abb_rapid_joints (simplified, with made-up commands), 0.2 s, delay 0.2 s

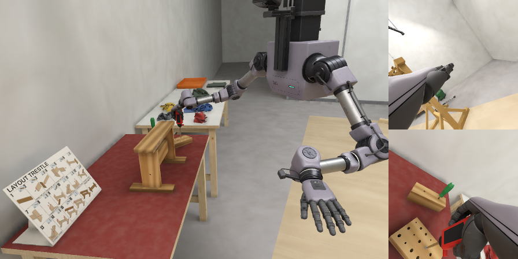R joints 4 52 71 13 -61 56, 409 -752 198, -9 -14 -99, 49 -87 7, 31, tips -7 20 121, 22 62 123, 5 70 125, -13 77 122, -32 65 110. L joints -10 41 102 -23 -73 82, 436 609 269, 21 42 -88, -40 -79 -47, 29, tips 55 -104 74, 30 -143 97, 5 -153 102, -20 -145 97, -44 -122 85. Torso joints 578. Base. Camera 932 1067 801, -31 -89 -34, -93 35 -6
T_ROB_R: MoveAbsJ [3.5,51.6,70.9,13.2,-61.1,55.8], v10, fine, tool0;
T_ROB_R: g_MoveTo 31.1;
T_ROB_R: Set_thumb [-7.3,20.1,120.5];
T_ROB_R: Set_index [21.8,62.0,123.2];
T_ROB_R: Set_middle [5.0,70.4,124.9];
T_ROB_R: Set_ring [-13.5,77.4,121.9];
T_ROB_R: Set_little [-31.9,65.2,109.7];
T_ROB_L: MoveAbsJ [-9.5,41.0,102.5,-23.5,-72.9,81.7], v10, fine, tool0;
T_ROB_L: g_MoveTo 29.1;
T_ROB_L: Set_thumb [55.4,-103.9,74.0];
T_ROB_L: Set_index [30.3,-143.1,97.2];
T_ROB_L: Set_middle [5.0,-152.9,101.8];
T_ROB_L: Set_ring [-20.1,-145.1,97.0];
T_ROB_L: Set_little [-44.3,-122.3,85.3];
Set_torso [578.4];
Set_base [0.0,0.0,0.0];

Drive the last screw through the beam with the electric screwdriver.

T_ROB_R: MoveAbsJ [4.3,50.3,69.3,11.9,-60.0,55.4], v40, fine, tool0;
T_ROB_R: g_MoveTo 16.2;
T_ROB_R: Set_thumb [8.1,66.2,103.8];
T_ROB_R: Set_index [20.1,42.5,115.1];
T_ROB_R: Set_middle [5.0,54.8,119.4];
T_ROB_R: Set_ring [-12.4,69.1,120.2];
T_ROB_R: Set_little [-30.9,65.2,109.7];
T_ROB_L: MoveAbsJ [-9.6,41.1,102.5,-23.4,-72.9,81.8], v10, fine, tool0;
T_ROB_L: g_MoveTo 29.2;
T_ROB_L: Set_index [30.4,-143.0,97.2];
T_ROB_L: Set_middle [5.0,-153.0,101.8];
T_ROB_L: Set_ring [-19.8,-145.1,97.0];
T_ROB_L: Set_little [-44.4,-121.7,85.2];
Set_base [-0.1,-0.1,0.0];
